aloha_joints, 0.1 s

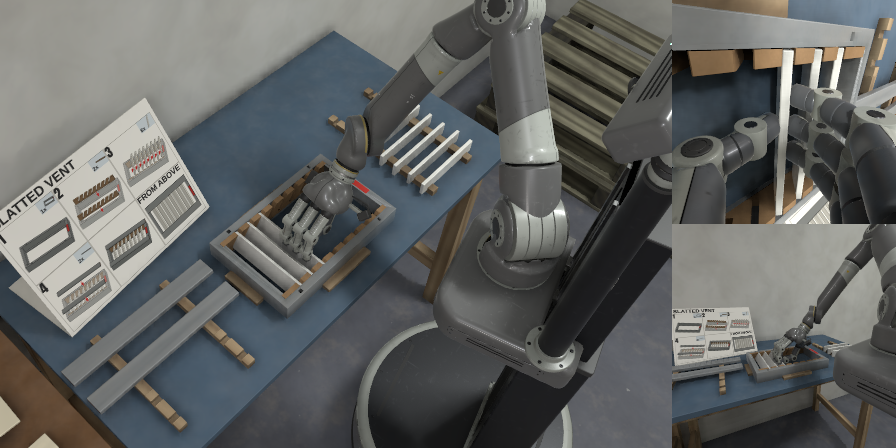R joints 56 44 45 131 27 26 -133, 484 78 46, 17 64 -75, 19 72 66, 2, tips 0 -15 175, 30 11 178, 0 11 178, -30 11 177. Torso joints 730. Camera 76 880 1392, 22 -54 -81, -89 -46 6
[0.975, 0.766, 0.788, 2.284, 0.468, 0.447, -2.313, 0.02, 0.000, -0.015, 0.175, 0.030, 0.011, 0.178, 0.000, 0.011, 0.178, -0.030, 0.011, 0.177, 0.730]

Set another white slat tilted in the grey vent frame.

[0.975, 0.763, 0.788, 2.284, 0.468, 0.449, -2.312, 0.02, 0.000, -0.017, 0.175, 0.030, 0.012, 0.178, 0.000, 0.012, 0.178, -0.030, 0.012, 0.178, 0.730]
